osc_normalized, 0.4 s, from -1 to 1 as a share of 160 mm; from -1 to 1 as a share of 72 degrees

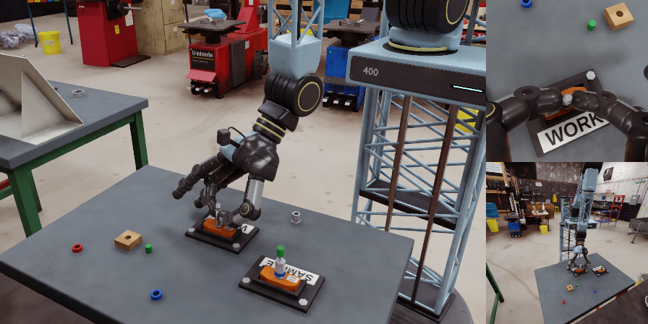R 611 -125 896, 62 -16 -77, -22 -97 2, 7, tips 0 -16 156, 30 96 176, 0 14 159, -30 94 176. Camera 1070 360 1353, -66 -60 -46, -66 75 -2

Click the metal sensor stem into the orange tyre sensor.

[0.001, 0.001, 0.130, 0.000, 0.000, 0.000, 0.64, 0.000, -0.056, 0.007, 0.000, 0.138, -0.080, 0.000, 0.066, 0.011, 0.000, 0.115, -0.069]
